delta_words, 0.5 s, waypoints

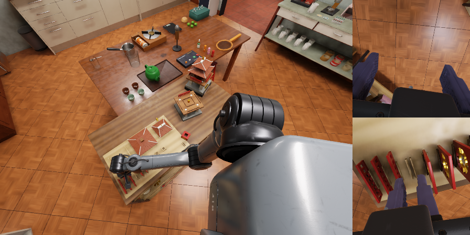R -258 862 132, 1 100 1, 85 -1 53, 20. L -244 744 -510, 0 100 0, 18 0 98, 94. Base. Head -80 60. Camera 1772, 0 87 50, 100 0 0

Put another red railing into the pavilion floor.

R left 18 down 42 near 32 ccw 7 L right 0 B500500500 E501500
